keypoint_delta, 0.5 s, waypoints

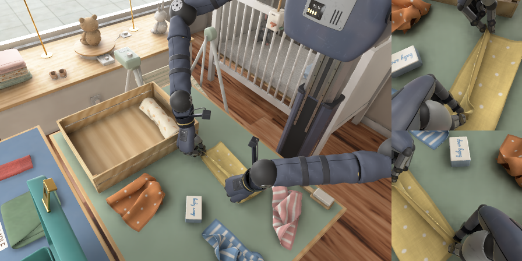R 52 777 632, 56 80 22, -39 49 -78, 0, tips 14 40 125, 17 51 126, 6 45 63, -10 43 56, -22 42 51. L 182 778 484, 43 85 32, 90 -43 -8, 0, tips 14 -38 125, 17 -51 126, 6 -45 63, -10 -43 56, -22 -42 51. Base. Camera 1604, 2 72 69, 100 -3 0

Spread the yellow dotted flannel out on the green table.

R498505499503496504500501497t502520492i503481492m500500500r500500500l501499501 L497504498503499503503499503t503481493i504519492m500500500r500500500l501500501 B500500500
